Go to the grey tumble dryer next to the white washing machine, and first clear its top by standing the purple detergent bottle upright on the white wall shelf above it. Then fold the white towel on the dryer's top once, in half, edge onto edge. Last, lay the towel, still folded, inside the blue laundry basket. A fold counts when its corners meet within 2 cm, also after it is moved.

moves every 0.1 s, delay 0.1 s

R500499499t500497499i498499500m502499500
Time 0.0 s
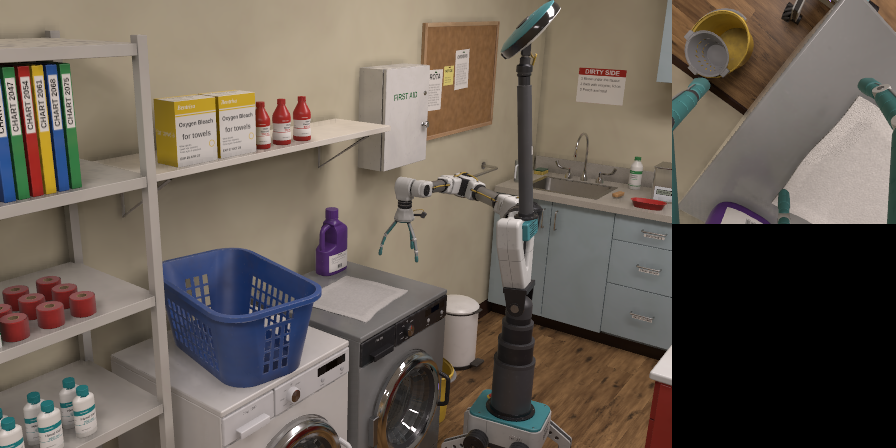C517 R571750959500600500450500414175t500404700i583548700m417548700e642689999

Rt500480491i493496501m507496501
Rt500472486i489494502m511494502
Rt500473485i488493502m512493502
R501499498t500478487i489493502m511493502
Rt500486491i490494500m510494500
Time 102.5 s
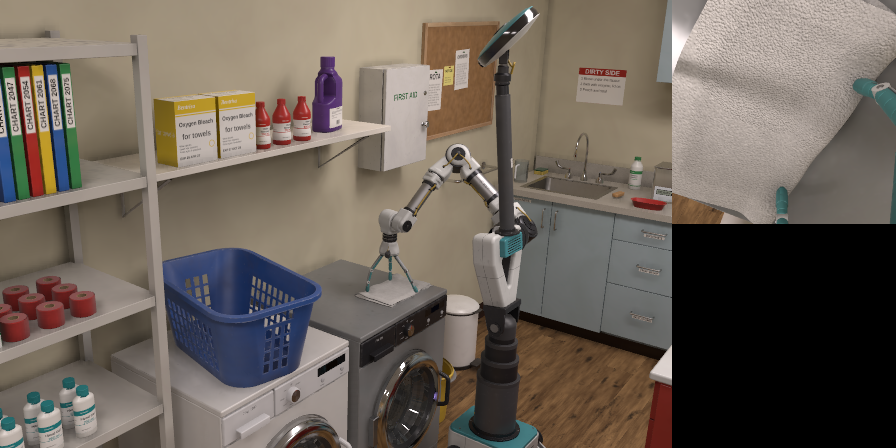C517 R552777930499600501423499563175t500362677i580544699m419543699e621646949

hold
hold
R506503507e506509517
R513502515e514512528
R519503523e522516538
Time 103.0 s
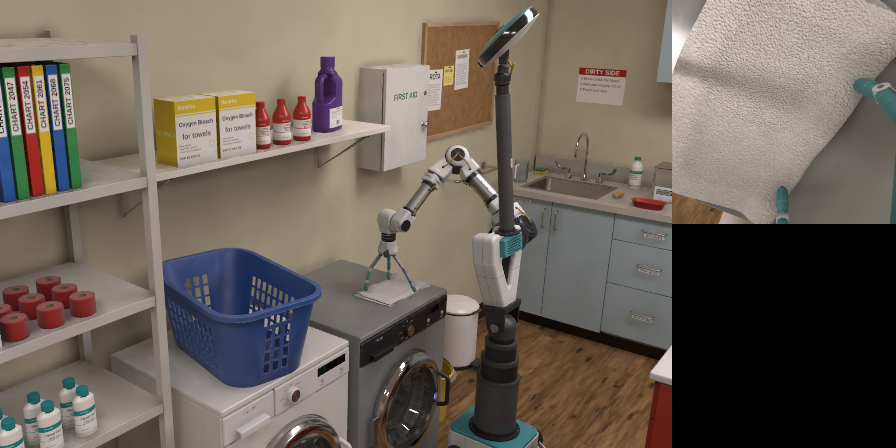C517 R552777931499600501423499563175t500362677i581544699m421544699e621647950

R523503527e527518542
R525502529e530521543
R525501528e532521541
R522494524m500499500e532520537
R517485519499501499500e531517532
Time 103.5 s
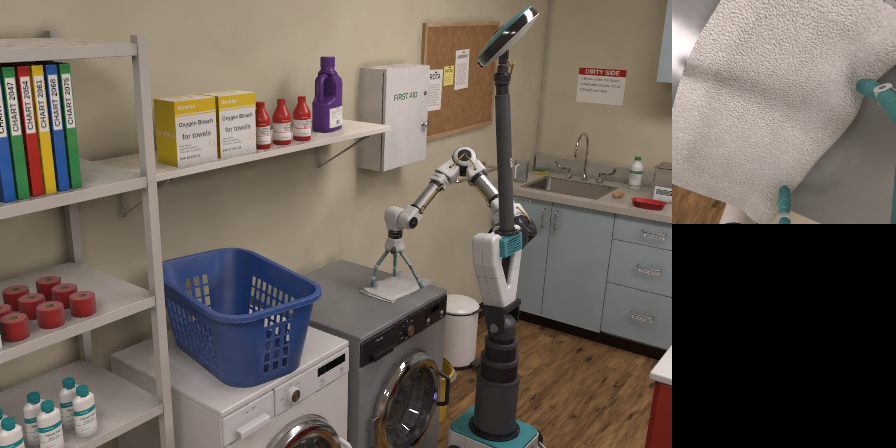C517 R560777942499600501422499563175t500362677i581546698m422546700e632652964

R514473514497505499500
R513464512495511499500
R516467514492519499500
R520477518489526498500
R523487521486531498500
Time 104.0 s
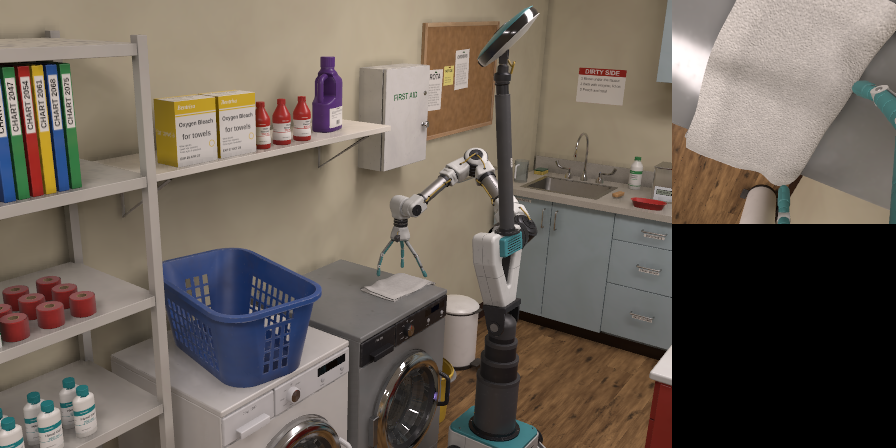C517 R566767948500600495431504573175t500362677i578545700m423545700e645654973

R525492524485533498500e548523528
R526493524485534498500e552529529
R527494523485534498500e555536529
R527494523485534498500e555532523
R527494522485533498500e557534520
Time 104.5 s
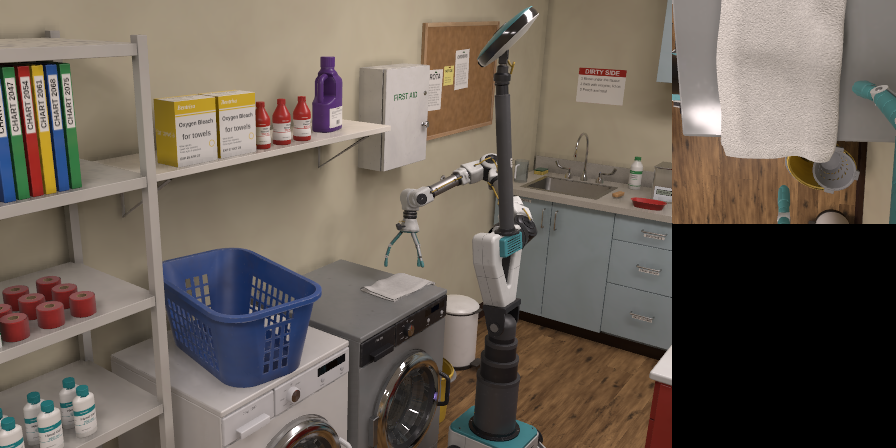C517 R576763956495597475471522593175t500362677i578545700m423545700e664662983

R528493522485533498500e558535516
R528494522485533498500
R528494522485534498500
R528494522486534498500e559534503
R528495521485534499500e558537500
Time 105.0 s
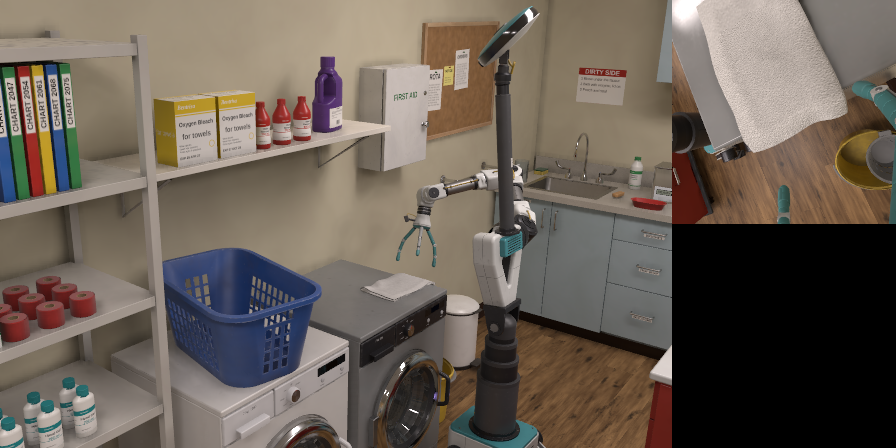C517 R586761965482590461515542589175t500362677i578545700m423545700e687675989

R528497521484532499500
R527505520480529503500
R524514519476523507500
R519527516473515512500
R515536513472508517500
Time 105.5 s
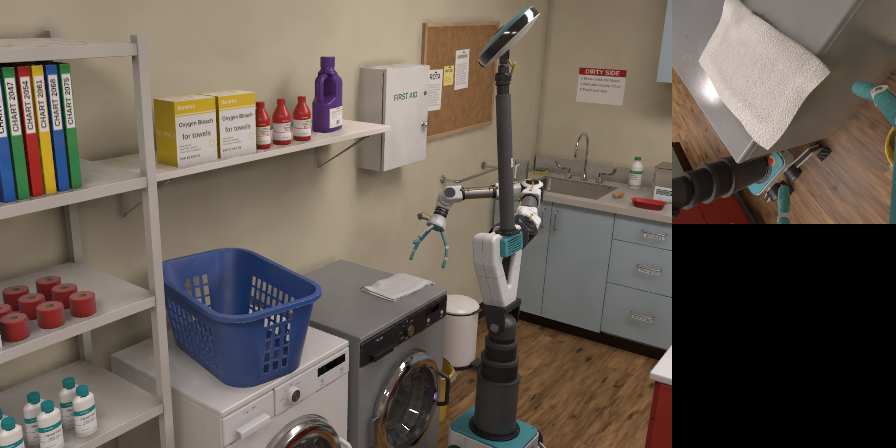C517 R596762972461577449544564563175t500362677i578545700m423545700e710690987

R511542510471504520500
R509543509473502521500
R505534507478501518500e486528507
R502524505485501514500e487528506
R501516502489500510500e492531503
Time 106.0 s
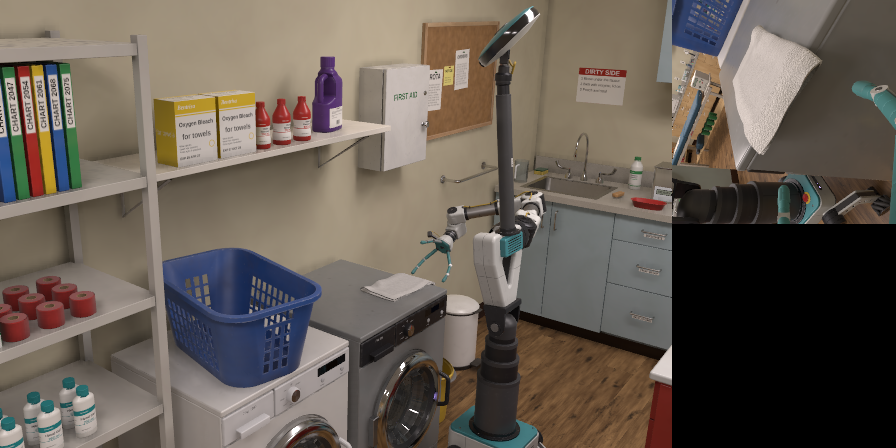C517 R598775975443542429527591532175t500362677i578545700m423545700e714703988

R502513500491500508500e497534500
R502512500492500507500e499538498
R503513501492500507500e499539497
R503514501491500507500e497541496
R503514501491500507500e497539495
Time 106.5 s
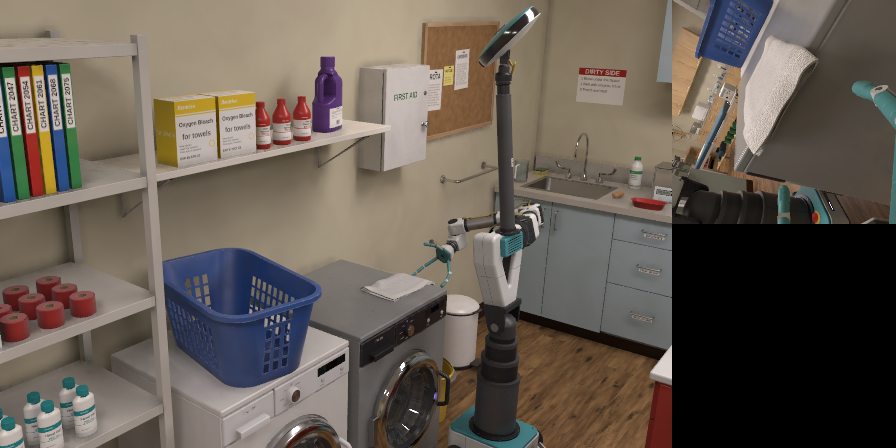C517 R599779976439526425516597520175t500362677i578545700m423545700e712716988

Re497529496
hold
hold
hold
hold
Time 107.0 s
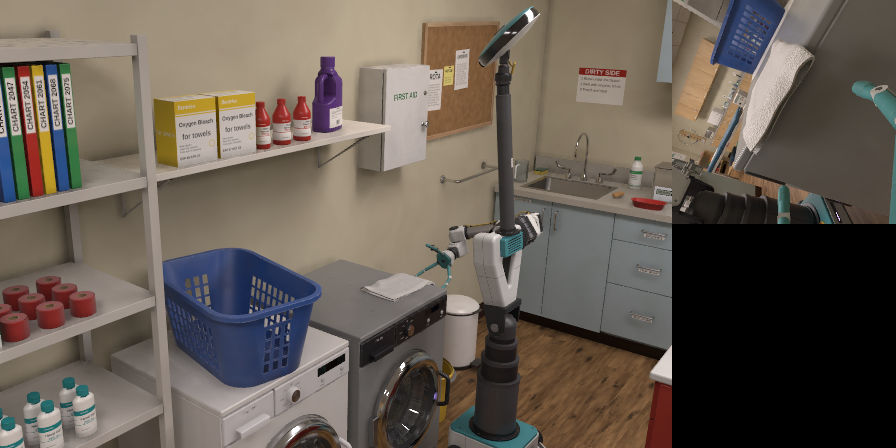C517 R599782976438518424511598514175t500362677i578545700m423545700e712726986

Rt500502502i498499500m502499500
Rt500508505i492496502m508496502
Rt500508505i492496502m508496502
Rt500508505i492496502m508495502
Rt500508505i492495502m508495502
Rt500508505i492495502m508495502
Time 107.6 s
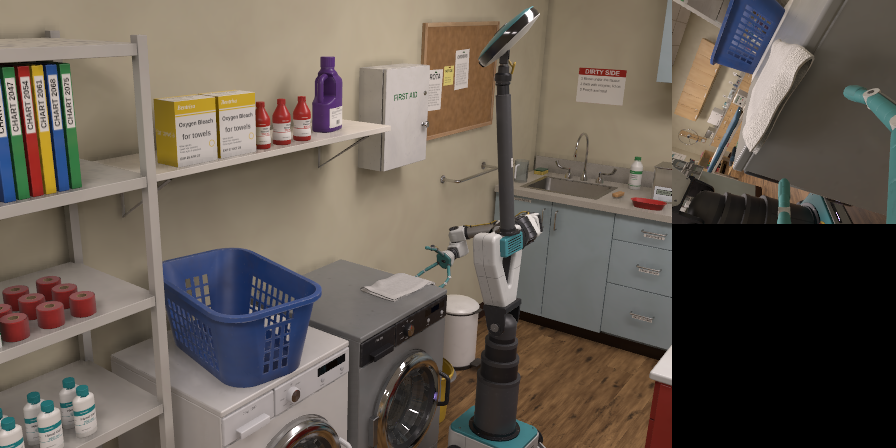C517 R599782976438518424511598514175t500372684i569540702m432540702e712726986

Rt500508505i492495502m508495502
Rt500508504i492495501m508495501
Rt500508504i492495501m508495501
Rt500508504i492495501m508496501
Rt500508504i492496501m508496501
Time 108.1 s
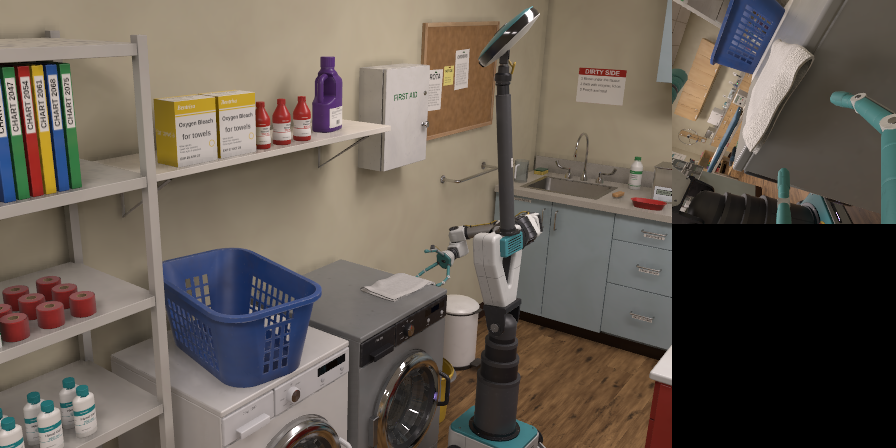C517 R599782976438518424511598514149t500386691i556532704m445532704e712726986

Rt500509504i492496501m508496501
Rt500509503i492496500m508495500
Rt500509503i492495500m508495500
R497502495499500501500t500509503i492495500m508495500
R492506489498500502500t500509503i492495500m508495500e494513499
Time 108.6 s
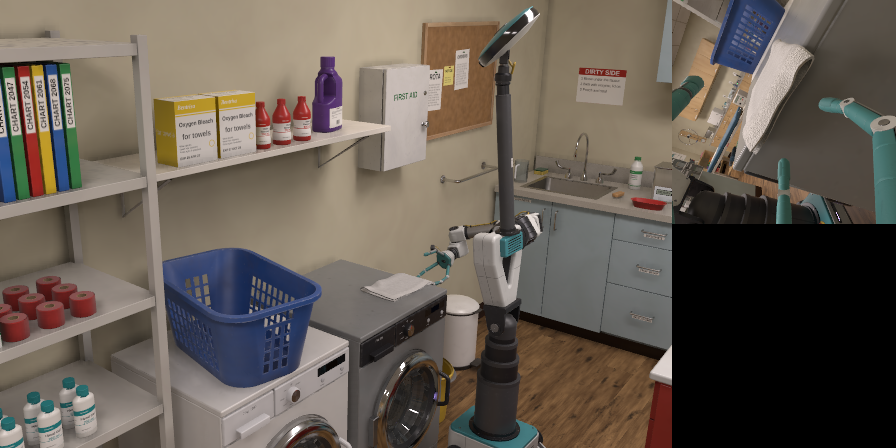C517 R599782976438518424511598514120t500400697i544525705m457525705e712726986

R486510481496500503500t500509503i492495500m508496500e492520498
R482510476496501503500t500509503i492496500m508496500e492523497
R480508473496500503500t500509502i492496499m508496499e492524496
R480504473t500509502i492496499m508495499e494520496
R482498476t500509502i492495499m507495499e496516496
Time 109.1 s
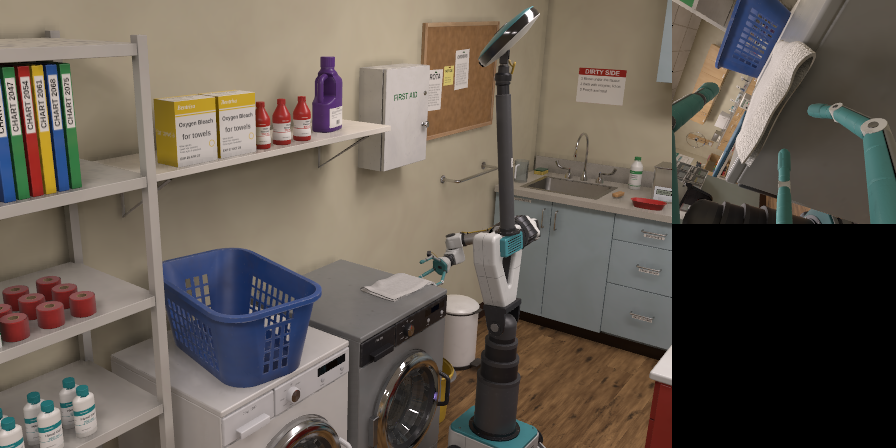C517 R593785969437512423507599509092t500415702i531518704m469518704e710732986

R486492481t500509502i493495499m507495499e501511496
R490486486t500507501i493495498m508496498e504507496
R495484491t500505500i492496498m508496498e505504497
R497486496t500504500i492496498m508496498
R499490498t500504500i492496498m507496498
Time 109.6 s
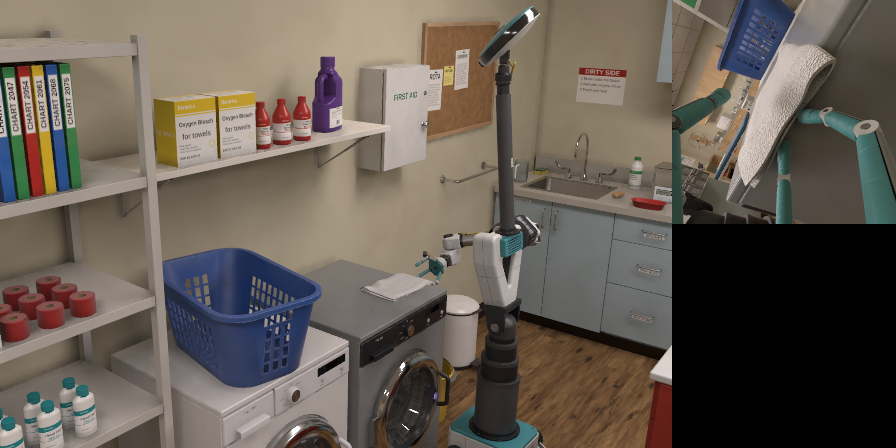C517 R588782963437511423507599508065t500427703i519511702m481511702e710736984

Rt500505500i493496498m507496498
Rt500504500i494496498m506496498
Rt500504500
Rt500504500
hold
Rt500488496i498499500m502499500
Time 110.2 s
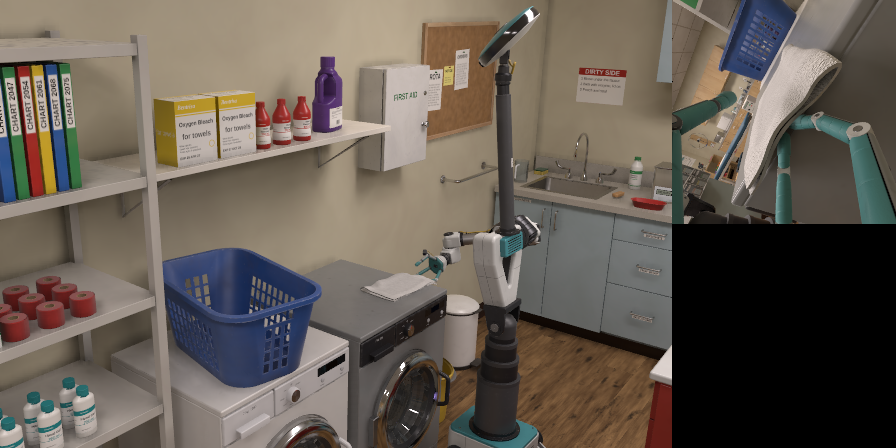C517 R588781963437511423507599508046t500434703i510506699m490506699e710736984

Rt500492496
Rt500500497i498499500
Rt500509499
Rt500511500
Rt500512500
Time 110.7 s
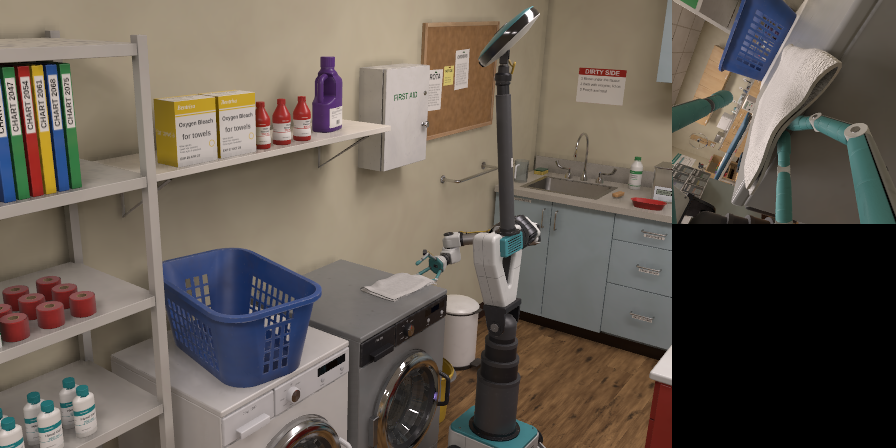C517 R588781963437511423507599508045t500432700i508504699m492505699e710736984

Rt500512500
Rt500512500
Rt500512500
Rt500512500
Rt500512500
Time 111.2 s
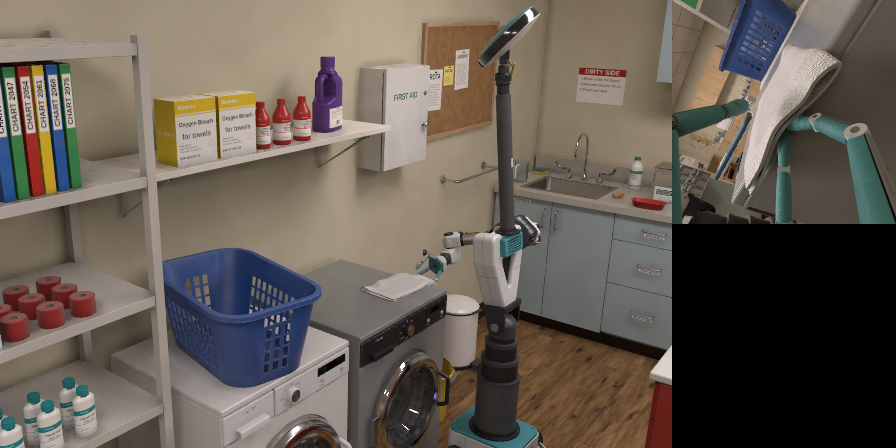C517 R588781963437511423507599508032t500451700i508504699m492505699e710736984

Rt500512500
Rt500512500
Rt500512500
Rt500512500
Rt500512500
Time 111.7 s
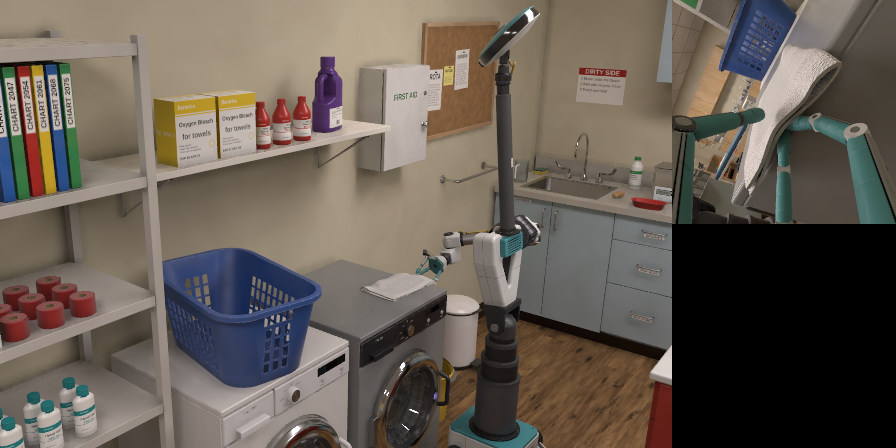C517 R588781963437511423507599508019t500471700i508504699m492505699e710736984

Rt500512500
Rt500512500
Rt500503499i494497499m506497499
Rt500505497i488493496m512493496
Rt500509496i483490494m517490494
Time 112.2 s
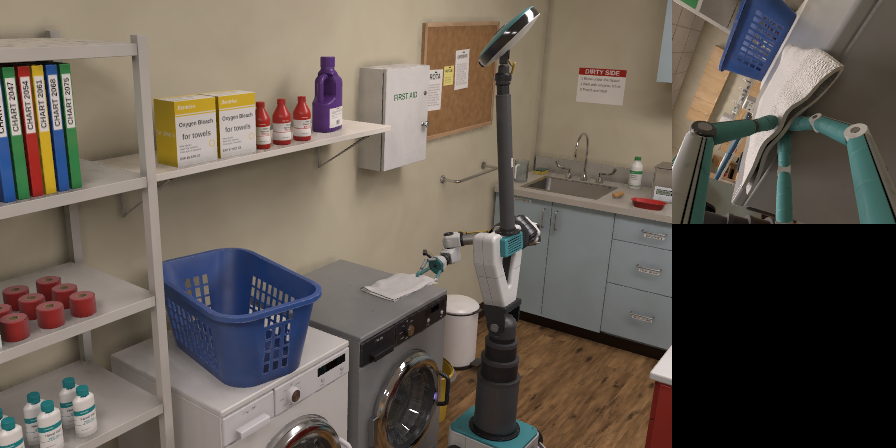C517 R588781963437511423507599508007t500487700i507505699m493505699e710736984

Ri486491494
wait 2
R498488496502500499500
R496476493504501497500
R494464491507501495500
R493459489508500494500
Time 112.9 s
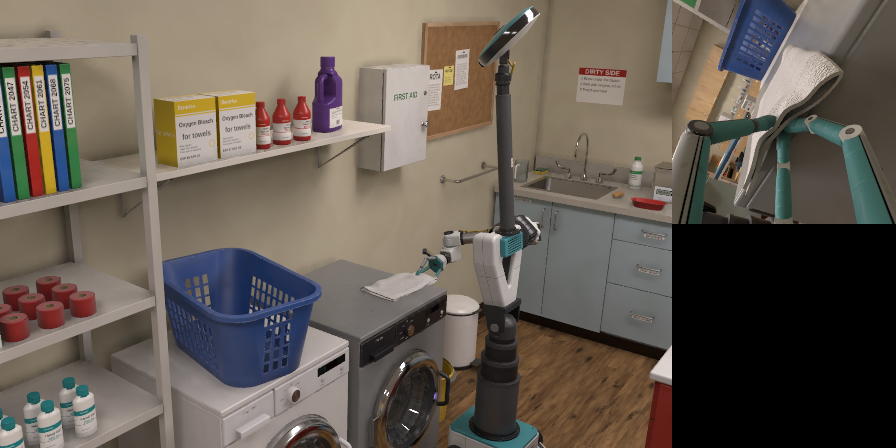C517 R588778962437513423508599510002t500486699i504502699m496502699e711734984

R492455488509500493500
R490453487509500493500
R489449484511500491500
R487447482512500490500
R484444479514500489500
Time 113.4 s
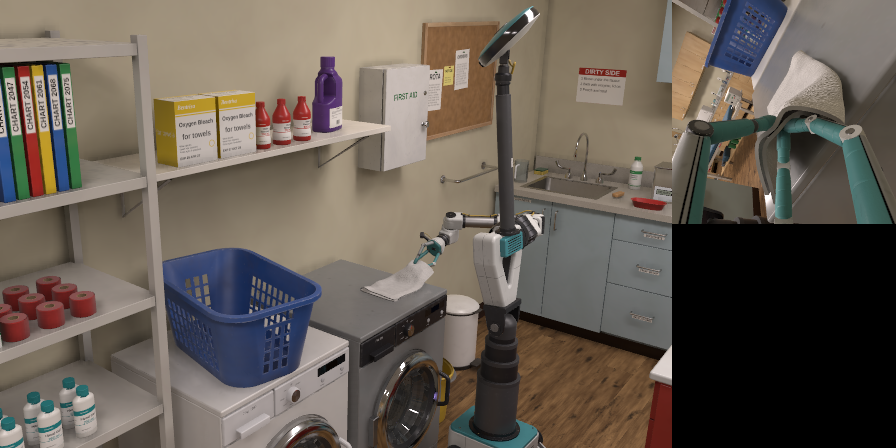C517 R584762958439528426518596521002t500486699i504502699m496502699e714725986

R483442478515501489500
R482440476516501488500
R481440476516501488500
R481440475516501487500m514492494e456481515
R481441475516501487500e447477515
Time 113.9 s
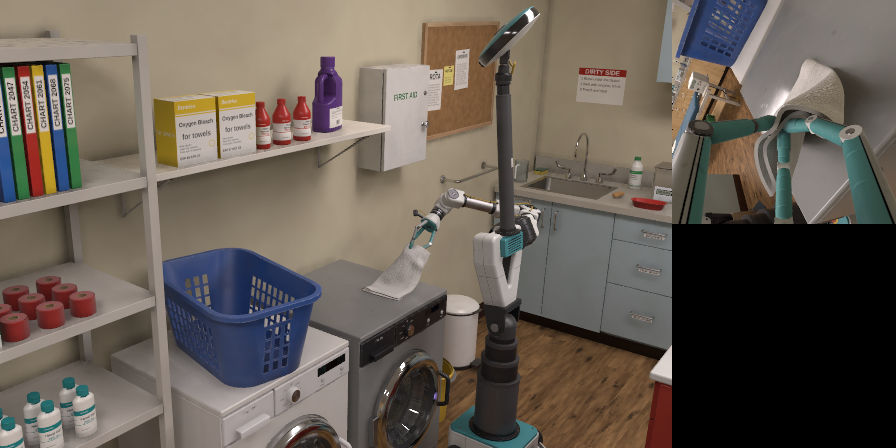C517 R578741951446551434532586540002t500487699i504502699m496502699e707718989

R481441474516500488500e441472514
R481443473517500488500
R480446473518499489500
R480449473519499490500
R481452472519498491500
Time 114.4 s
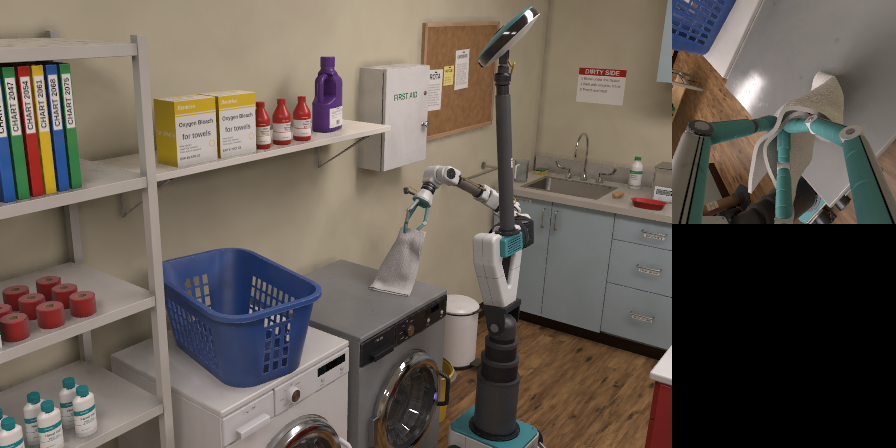C517 R571721942457574448546568558002t500487699i504503699m496502699e683707995

R481456471519498492500
R481460472520497493500t500509497
R482463472520496494500e450445480
R482465471520496495500e460436474
R483466471520496495500e468429468
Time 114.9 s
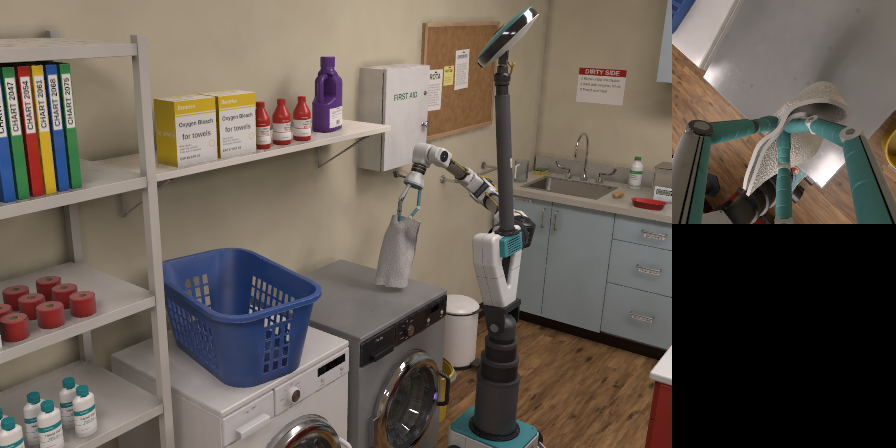C517 R564705933468589468550544575002t500487698i504503699m496502699e656687991

R483467471520496495500e475425462
R483468472520496495500e477427456
R483470473520496495500e480432452
R484471474519496496500e481440450
R486475477516496497500e485453456
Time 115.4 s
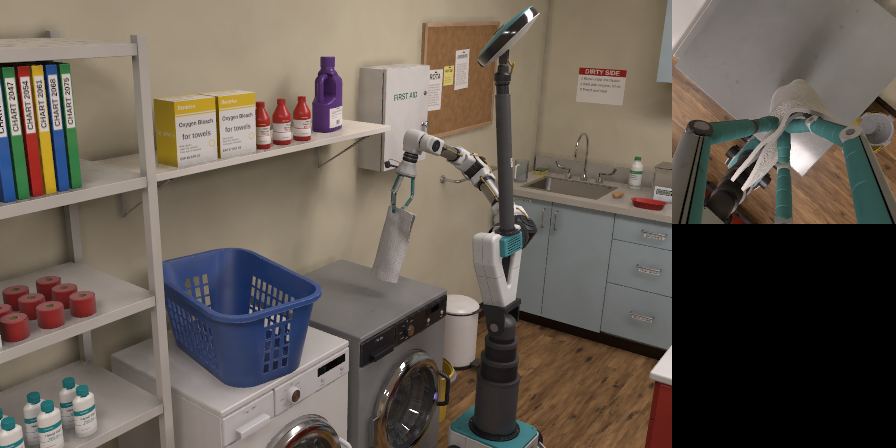C517 R557693924477597492547518586002t500488698i503503699m496502700e644658976

R490480482512497498500e489466465
R494488490508498499500e494480479
R498494495
hold
R500498498500500500500
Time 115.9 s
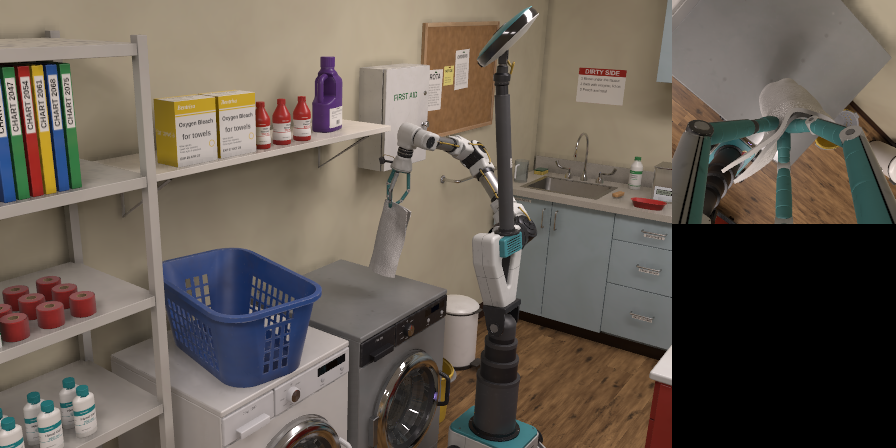C517 R553686919480598507544502590002t500488698i503503699m496502700e640644962

hold
hold
hold
hold
hold
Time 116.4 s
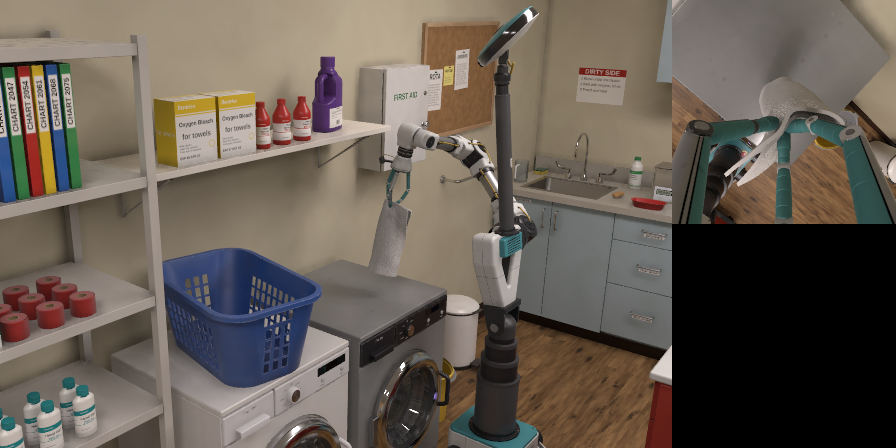C517 R553686919480598507544502590002t500488698i503503699m496502700e640644962

hold
hold
R501498498
R501494498e498500502
R501488498e497497502
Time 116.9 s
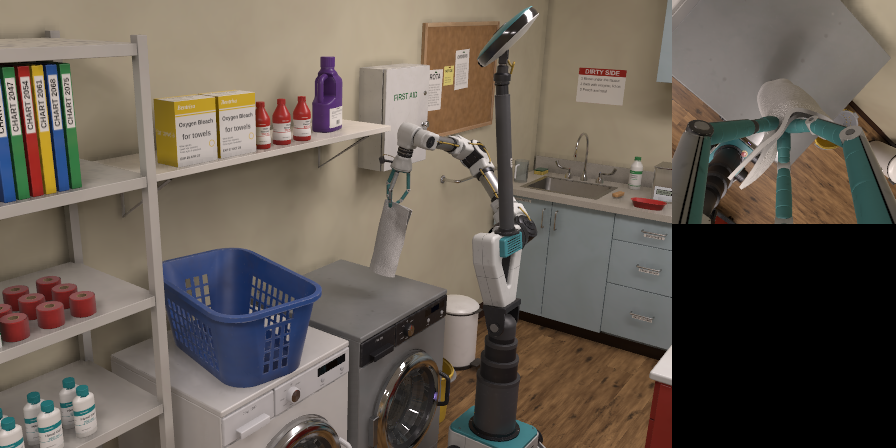C517 R553686919480598507544502590002t500488698i503503699m496502700e639644962

R501481497e497492501
R501474497501500500500e498486499
R501469497e498482498
R501463498e498478496
R501465498e499478497
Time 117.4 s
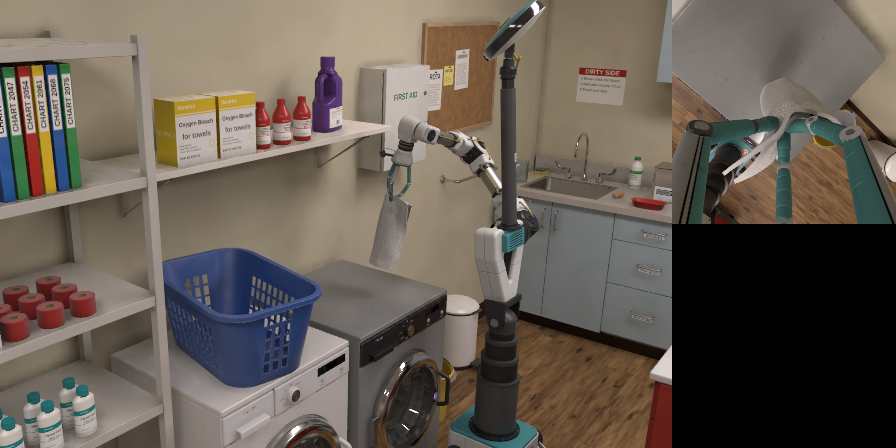C517 R554678919480598507544502590002t500488698i503503699m496502700e638639961

R500468499e500478498
R500471498e500478499
R499471499e500477499
R500470499e500477499
R499470499e500477499
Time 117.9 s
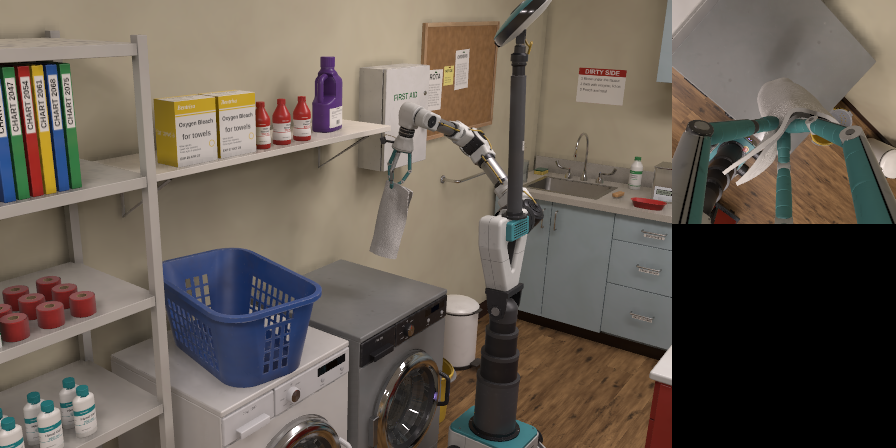C517 R554665919480598508544502590002t500488698i503503699m496502700e638630960

R500472498e500478500
R499472498e499478500
R500472498e499478501
R500472499e499477501
R500470499e499477501
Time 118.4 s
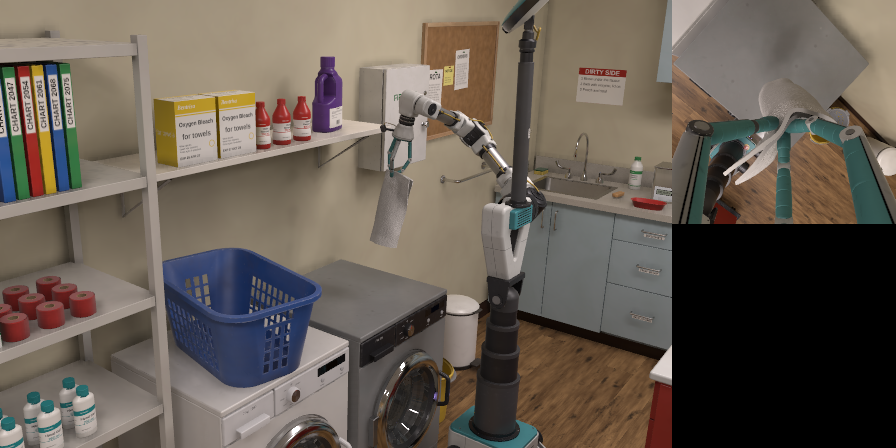C517 R553654919480598508544502590002t500488698i503503699m496502700e638620959

R500470499e498477501
R499471498e498477501
R499471498e497477501
R499471498e497478502
R500473499e497480503
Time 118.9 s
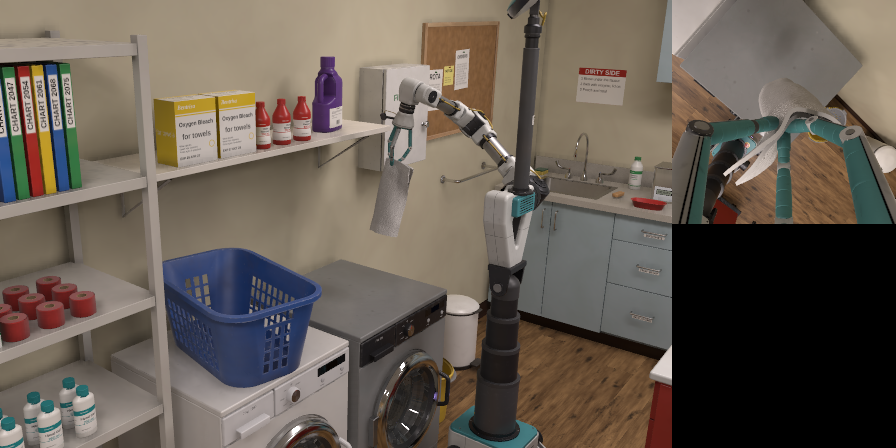C517 R553643919480598508544502590002t500488698i503503699m496502700e637611959

R500477499e497482505
R500484498e497489505
Re497496504
R500496498
hold
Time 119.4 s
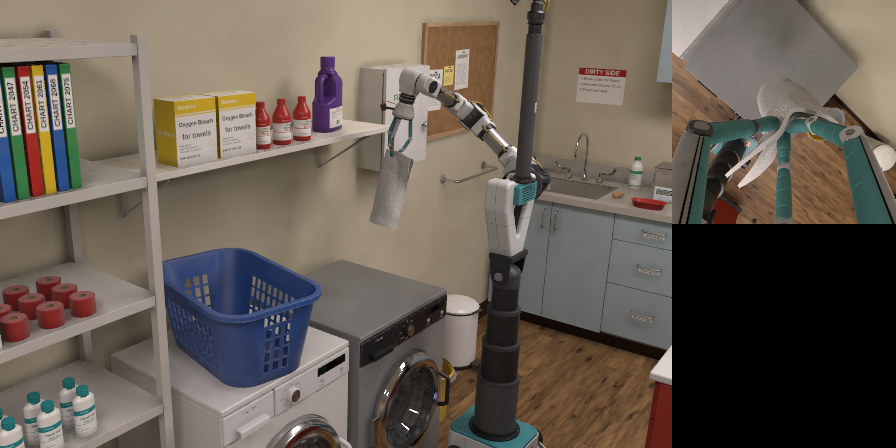C517 R553635919480598508544502590002t500488698i503503699m496502700e635604960

hold
hold
hold
hold
hold
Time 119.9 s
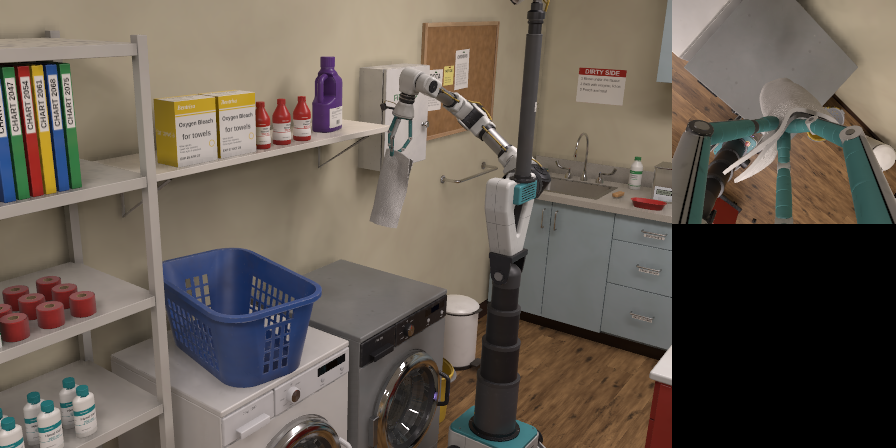C517 R553635919480598508544502590002t500488698i503503699m496502700e635604960

hold
hold
hold
hold
hold
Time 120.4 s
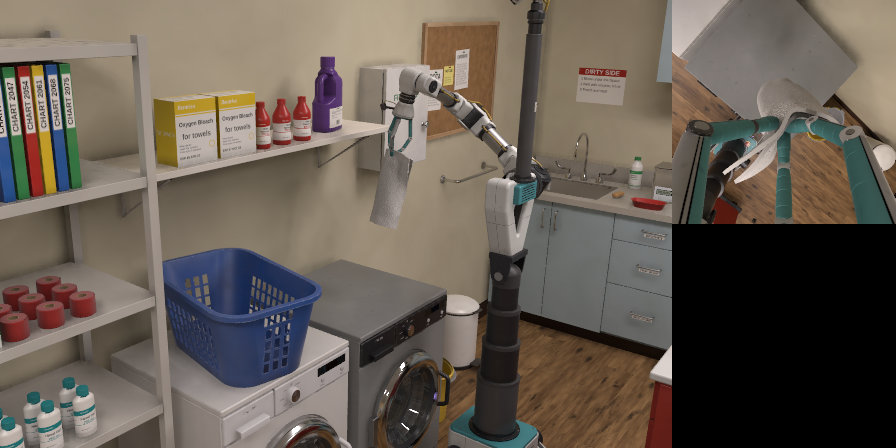C517 R553635919480598508544502590002t500488698i503503699m496502700e635604960

hold
hold
hold
hold
hold
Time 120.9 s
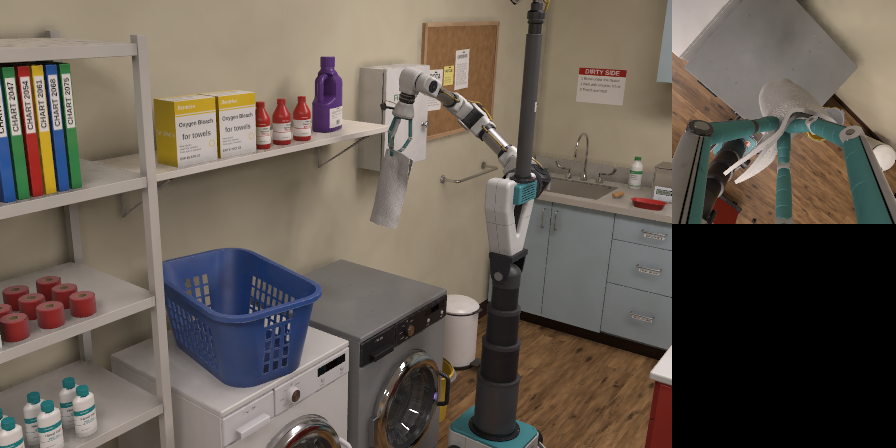C517 R553635919480598508544502590002t500488698i503503699m496502700e635604960

hold
hold
hold
hold
hold
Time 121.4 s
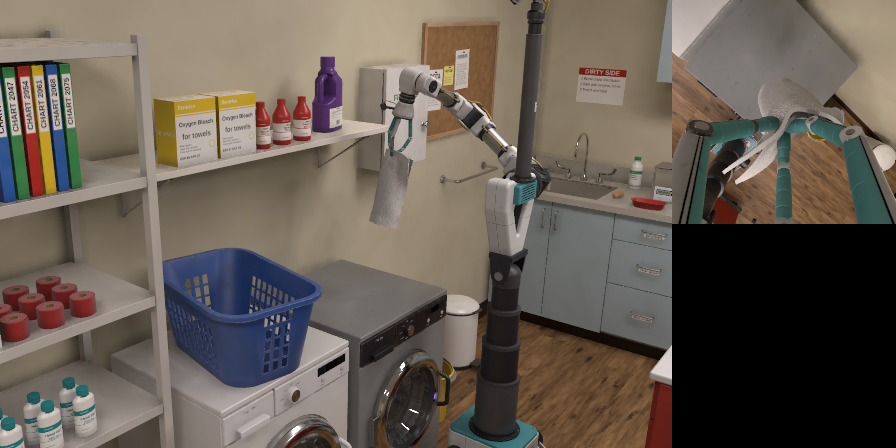C517 R553635919480598508544502590002t500488698i503503699m496502700e635604960

B500501500
B500504500
B500509500
B500515500
B499522500
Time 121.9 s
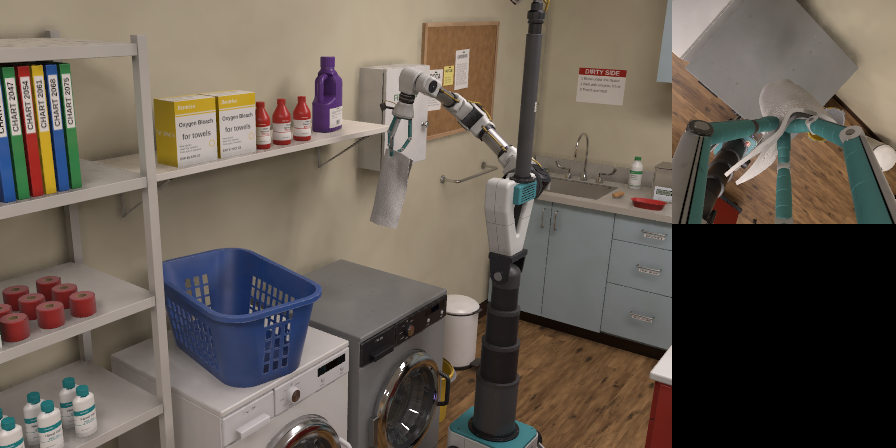C517 R552635918480598507544502590002t500488698i503503699m496502700e634604958

R497499494500500499500 B499528500
B499534501
B499539501
B499544500
B499549500
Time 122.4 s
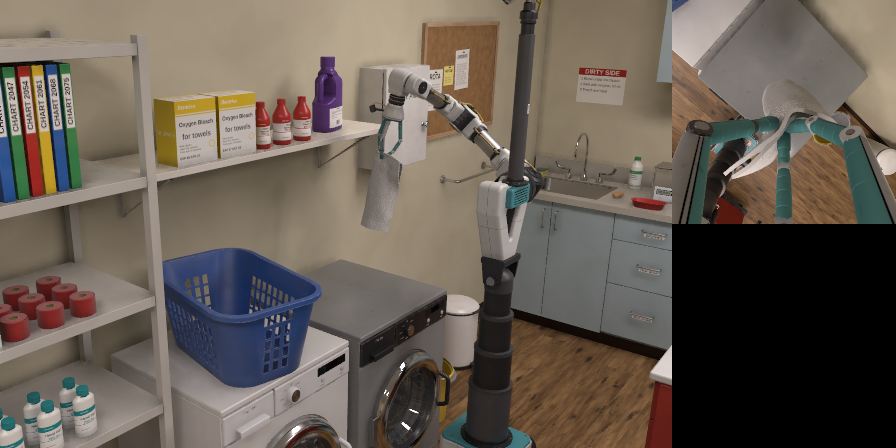C517 R541635904481598507544502590002t500488698i503503699m496502700e623604945

B498554500
B498559501
B498562501
B499566501
B498569500
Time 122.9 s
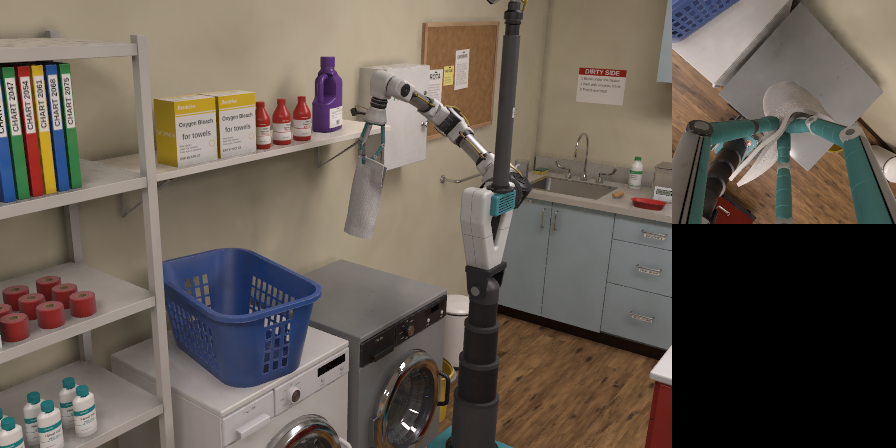C517 R522635880481598507544502590002t500488698i503503699m496502700e605604923

B498572500
B498573501
B498575501
B498576501
B498577501
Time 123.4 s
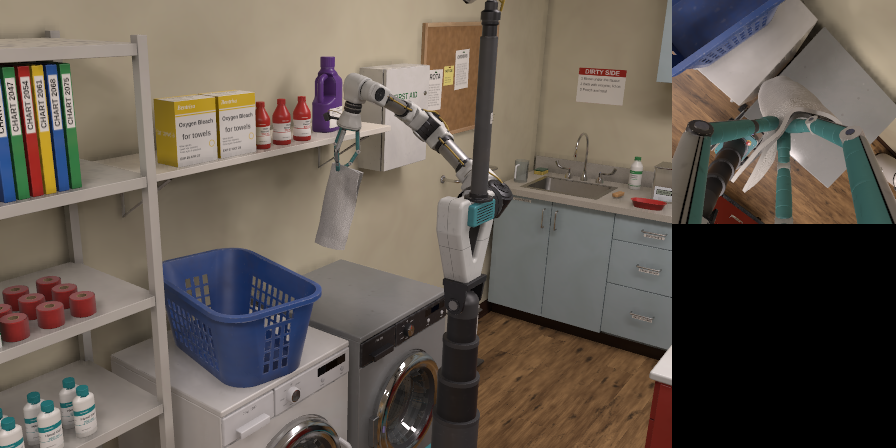C517 R498635850481598507544502590002t500488698i503503699m496502700e581604893

B498576501
B498575500
B498574500
B498573501
B498571501
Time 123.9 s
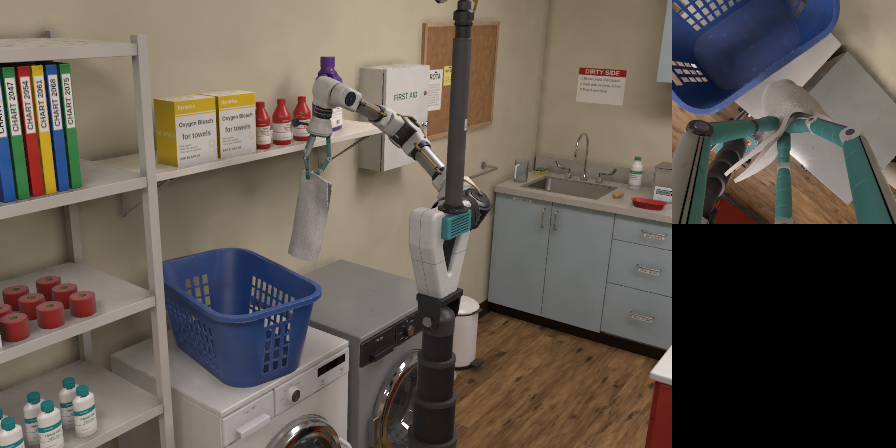C517 R473635818481598507544502590002t500488698i503503699m496502700e557604862

B498568501
B498564500
B498561500
B499557501
B499552501
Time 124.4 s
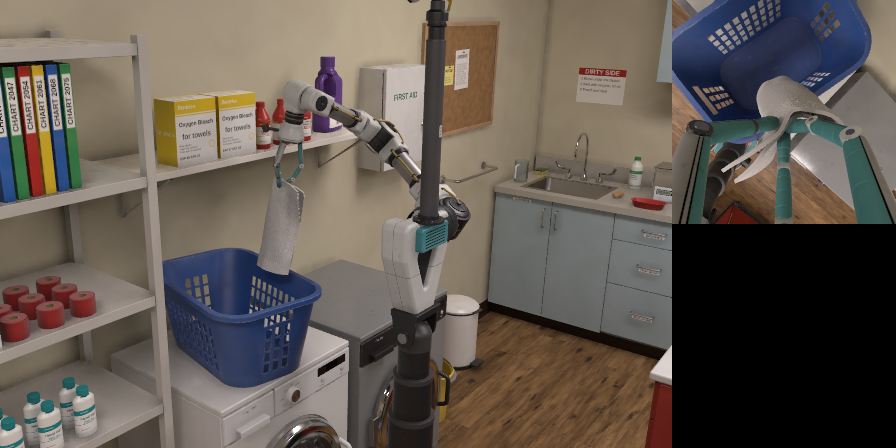C517 R452635791481598507543502590002t500488698i503503699m496502700e535604835

B499547501
B499542500
B499537500
B499531500
B499525500
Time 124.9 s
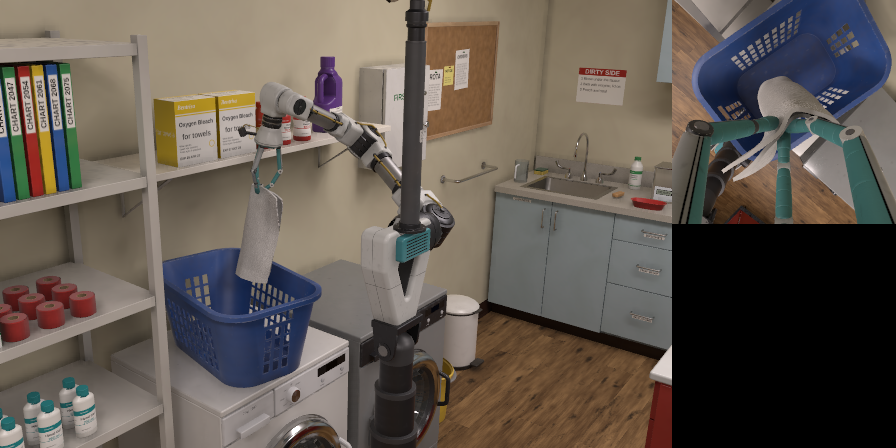C517 R437635773481598507543502590002t500488698i503503699m496502700e520604816

B499518500
B500512500
B500506500
hold
hold
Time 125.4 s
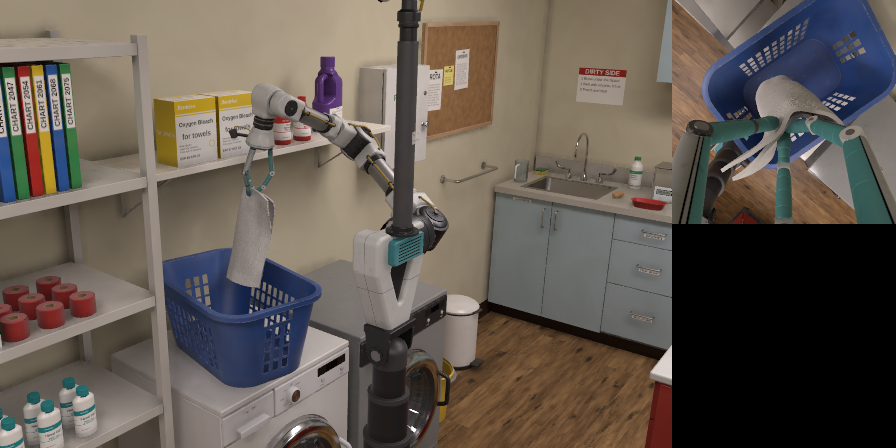C517 R433635767481598507543502590002t500488698i503503699m496502700e515604809

R503498500
hold
hold
hold
hold
